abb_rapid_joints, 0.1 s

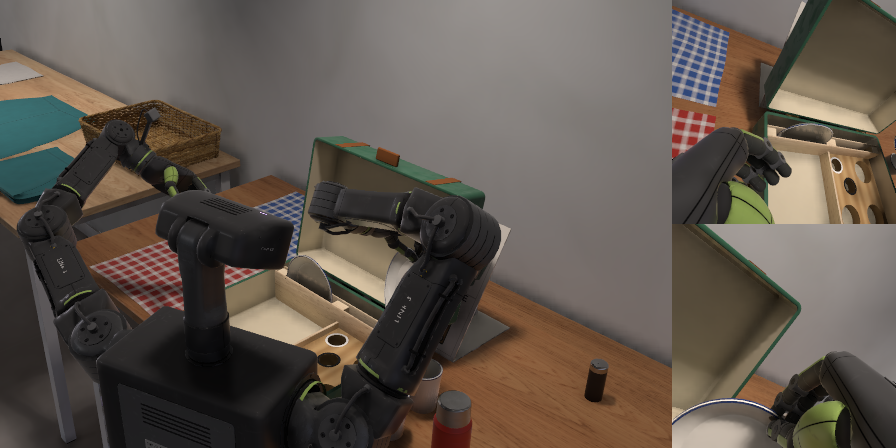R joints 147 18 -118 108 -94 99 -69, 469 -143 293, 27 -28 -92, 71 -59 39, 0, tips 17 43 124, 22 55 125, 4 54 125, -13 49 121, -28 52 109. L joints 114 61 -98 54 144 -96 20, 483 358 275, -44 -77 -46, -88 26 40, 50, tips 15 -14 124, 21 -79 126, 4 -80 125, -12 -80 122, -27 -82 109. Torso joints 285. Base. Camera -748 -580 1021, 80 39 -46, 45 -89 1
T_ROB_R: MoveAbsJ [146.9,18.2,-117.6,107.8,-93.7,99.4,-68.7], vmax, fine, tool0;
T_ROB_R: g_MoveTo 0.0;
T_ROB_R: Set_thumb [16.8,43.2,123.9];
T_ROB_R: Set_index [22.0,55.3,125.0];
T_ROB_R: Set_middle [3.8,53.7,124.6];
T_ROB_R: Set_ring [-12.5,48.9,120.9];
T_ROB_R: Set_little [-28.0,52.3,109.4];
T_ROB_L: MoveAbsJ [114.0,61.0,-98.2,54.4,144.2,-95.8,19.7], vmax, fine, tool0;
T_ROB_L: g_MoveTo 50.2;
T_ROB_L: Set_thumb [15.3,-14.3,124.2];
T_ROB_L: Set_index [21.0,-79.3,125.5];
T_ROB_L: Set_middle [4.0,-79.7,125.2];
T_ROB_L: Set_ring [-12.4,-80.1,121.6];
T_ROB_L: Set_little [-27.3,-81.8,109.4];
Set_torso [285.5];
Set_base [0.0,0.0,0.0];

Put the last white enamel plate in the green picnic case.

T_ROB_R: MoveAbsJ [144.9,13.8,-116.7,109.7,-102.9,93.7,-69.9], vmax, fine, tool0;
T_ROB_R: g_MoveTo 0.5;
T_ROB_R: Set_thumb [15.3,78.2,102.9];
T_ROB_R: Set_index [19.2,34.5,114.7];
T_ROB_R: Set_middle [4.6,44.5,120.2];
T_ROB_R: Set_ring [-12.2,47.3,120.2];
T_ROB_L: MoveAbsJ [113.9,61.0,-98.2,54.4,144.2,-95.7,19.7], vmax, fine, tool0;
T_ROB_L: g_MoveTo 50.4;
T_ROB_L: Set_thumb [15.3,-14.5,124.4];
T_ROB_L: Set_index [21.0,-79.2,125.6];
T_ROB_L: Set_middle [4.1,-80.4,125.3];
T_ROB_L: Set_ring [-12.4,-79.7,121.6];
T_ROB_L: Set_little [-27.3,-81.8,109.1];
Set_base [-0.1,0.0,0.0];
